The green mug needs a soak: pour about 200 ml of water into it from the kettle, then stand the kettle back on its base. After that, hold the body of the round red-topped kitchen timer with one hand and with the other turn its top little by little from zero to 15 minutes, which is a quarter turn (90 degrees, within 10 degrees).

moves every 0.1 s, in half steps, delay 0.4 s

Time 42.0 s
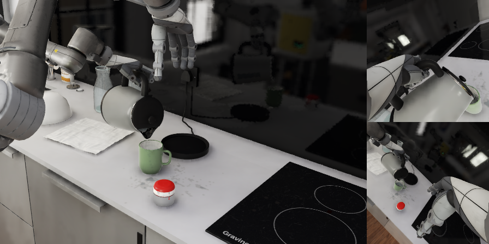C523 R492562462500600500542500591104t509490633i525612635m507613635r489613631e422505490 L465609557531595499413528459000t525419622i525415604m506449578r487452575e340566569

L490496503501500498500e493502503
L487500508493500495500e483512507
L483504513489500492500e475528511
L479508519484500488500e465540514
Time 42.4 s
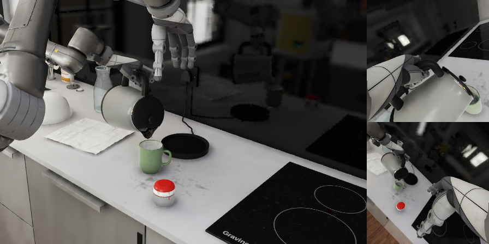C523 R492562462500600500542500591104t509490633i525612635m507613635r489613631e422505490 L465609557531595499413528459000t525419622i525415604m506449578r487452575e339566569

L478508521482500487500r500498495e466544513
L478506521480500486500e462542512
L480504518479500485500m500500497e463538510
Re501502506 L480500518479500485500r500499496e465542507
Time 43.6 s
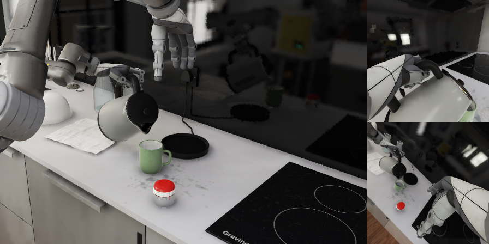C523 R492562462500600500542500591104t509490633i525612635m507613635r489613631e422505490 L457614567556575465423533446000t524420622i525416604m506450577r487453573e319592574

L490490507492500494500e492492501
L493490503m500500497r500499496e499490502
Le502490501
L495492497499500502500e502488501
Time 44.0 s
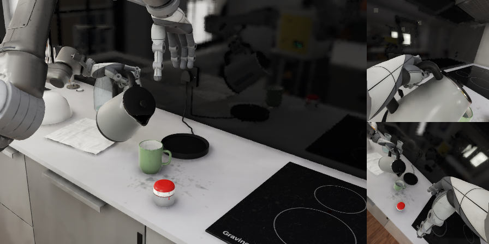C523 R491562462500600500542500591104t509490633i525612635m507613635r489613631e422505490 L454612571563564457426533442000t524420622i525416604m506450577r487454572e315596574

Lm500500497e502488501
Le502488501
Le503482502
Li500505498e503482502
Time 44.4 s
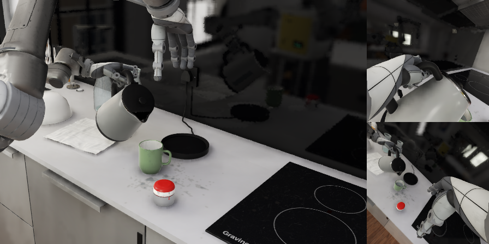C523 R492562462500600500542500591104t509490633i525612635m507613635r489613631e422505490 L454612573565560454427533440000t524421622i525416604m506450576r487454571e314597574

Lr500499496e502488501
L498492496500500500500e504490501
Le502486501
Li500505498m500500497e503482502
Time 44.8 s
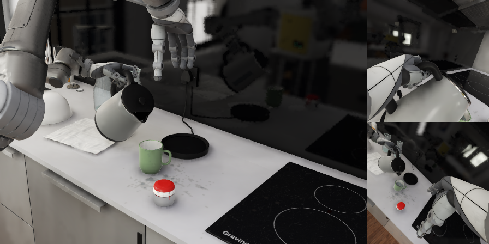C523 R491562462500600500542500591104t509490633i525612635m507613635r489613631e422505490 L453612573565560453427533440000t524421622i525417604m506450576r487454570e314597574

L495492497
hold
hold
Li500505498
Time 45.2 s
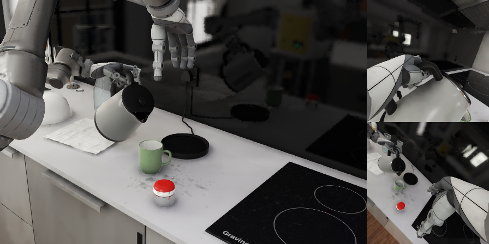C523 R491562462500600500542500591104t509490633i525612635m507613635r489613631e422505490 L454612572565559453427533440000t524421622i525417603m506451576r488455570e314597574

L495492497500500503500
L496494495
hold
hold
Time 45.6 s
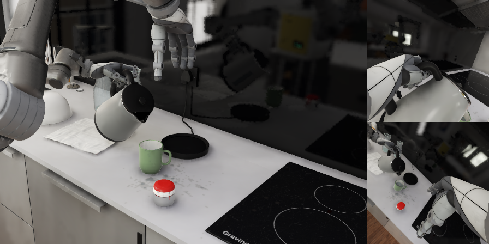C523 R492562462500600500542500591104t509490633i525612635m507613635r489613631e422505490 L454612572565559453427533440000t524421622i525417603m506451576r488455570e314597574

hold
hold
hold
L496490495503500502500
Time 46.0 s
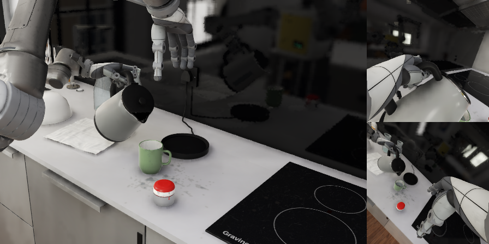C523 R492562462500600500542500591104t509490633i525612635m507613635r489613631e422505490 L454612572565560453427532440000t524421622i525418602m506451576r488455570e314597574

L499490492505500503500
L501488491507500505500
L504490488507500507500
L505488486510500510500e516476502
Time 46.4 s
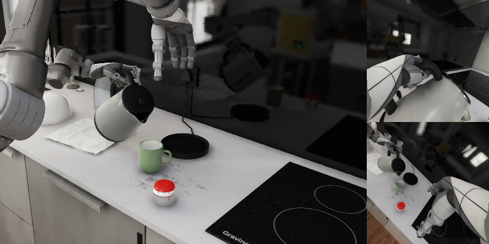C523 R492562462500600500542500591104t509490633i525612635m507613635r489613631e422505490 L454612572565559453427533440000t524421622i525418602m506451576r488455570e314597574

L506486485513500509500e516472502
L508484481513500509500e519468501
L507484480515500510500e523462502
L508486479516500512500e522462501
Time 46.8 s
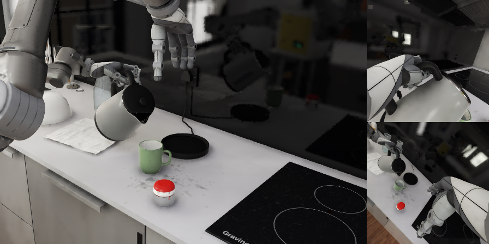C523 R491562462500600500542500591104t509490633i525612635m507613635r489613631e422505490 L455611571563563456426533441000t524421622i525418602m506451576r488455570e316595574

L507486480516500512500e522458501
Re498506506 L507486483513500512500i500504498e523458499
Re499504504 L507486483513500512500e523460499
L507488483515500510500m499500496e523464499
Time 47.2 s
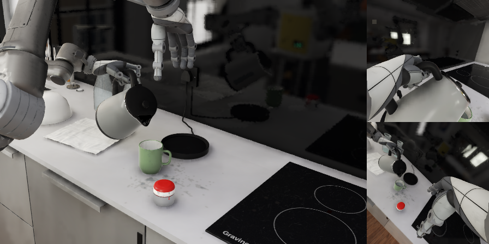C523 R492562462500600500542500591104t509490633i525612635m507613635r489613631e422505490 L457610568560571462424534444000t524421622i525418602m506451576r488455570e319591574

L506488485513500509500e521462498
L505488486513500509500e518462498
L503488485513500509500i499504498e517462497
L503492485512500511500e520476497
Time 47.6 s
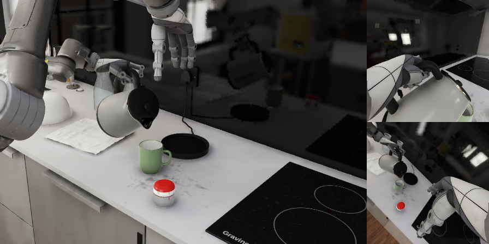C523 R492562462500600500542500591104t509490633i525612635m507613635r489613631e422505490 L459610566555577467422533446000t524420622i526418601m506451576r488455570e322587574

L505490486512500511500e520476497
L505488486513500509500e521468495
L503490485511500508500e515468496
L502490487511500508500i500504498e515474496
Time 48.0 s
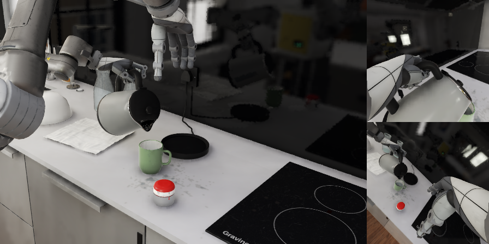C523 R492562462500600500542500591104t509490633i525612635m507613635r489613631e422505490 L461609563551582473421533449000t524420622i525418601m505451576r488455570e326582574

L503488490511500508500e519472494
L501490491510500507500e516474494
L501492491509500509500e516476494
L500492490509500509500e513474495
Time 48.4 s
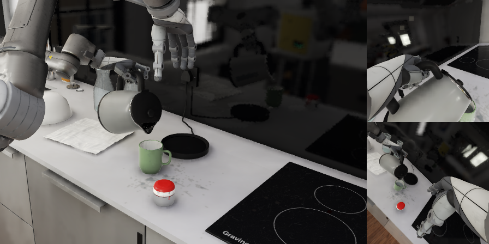C523 R492562462500600500542500591104t509490633i525612635m507613635r489613631e422505490 L462609561547586479419532451000t525420622i525418601m505451576r488455570e330578573

L500492490510500507500i500505498e513476495
L499492492508500506500e511480495
L499490492508500506500e511480495
L500490493508500506500e511480495
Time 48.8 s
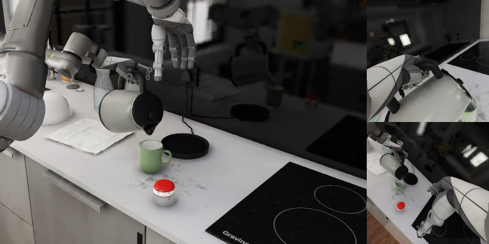C523 R492562462500600500542500591104t509490633i525612635m507613635r489613631e422505490 L464609559543589484418531453000t525419621i525418600m505451576r488455571e333575572

L500490493510500507500e511480495
L499492492e511482495
L499492492508500506500e508480496
L497492493e508482496
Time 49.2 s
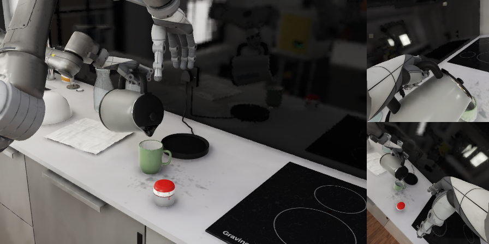C523 R492562462500600500542500591104t509490633i525612635m507613635r489613631e422505490 L464609558541590487417531454000t525419621i525419599m505451576r488455571e334574571

L496492495507500505500e508484496
Le505484496
L497490498e505484496
L497490498e501488498
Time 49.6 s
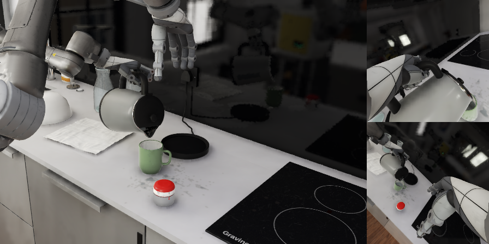C523 R492562462500600500542500591104t509490633i525612635m507613635r489613631e422505490 L465609557539592490416531455000t525419621i525419599m505451576r488455571e336572571

Le504490498
Le501490498
Le501490498
Le501490498
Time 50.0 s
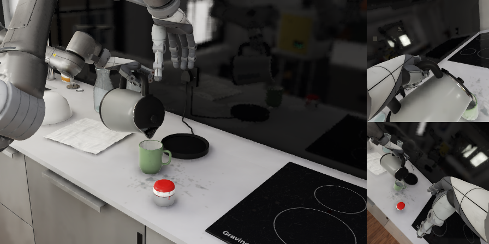C523 R492562462500600500542500591104t509490633i525612635m507613635r489613631e422505490 L465610557538592491416531455000t525419621i525419599m505451576r488455571e337571570

Le501490498
L495490497504500505500e501490498
L495490497e501488498
Le501488498
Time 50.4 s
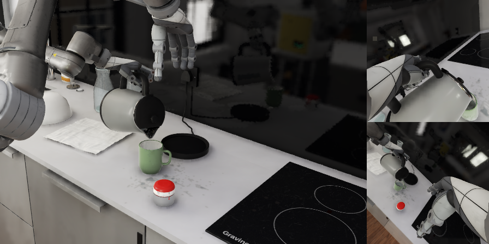C523 R492562462500600500542500591104t509490633i525612635m507613635r489613631e422505490 L465610557539592491416531455000t525419621i525419599m505451576r488455571e337572570

L494492498503500502500e498486499
Le501490498
Le501490498
Le501490498
